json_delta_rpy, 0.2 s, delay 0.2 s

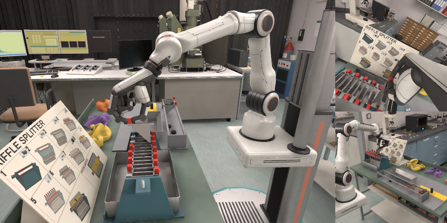R 657 294 214, 1 19 -98, 100 3 2, 0, tips 24 50 154, 26 78 156, 9 64 89, -15 60 80, -31 59 73. Base. Camera 555 970 509, -4 -94 -35, -100 4 1

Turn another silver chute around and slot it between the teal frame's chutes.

{"arm": {"position": {"x": -0.7, "y": -2.5, "z": -2.8}}}
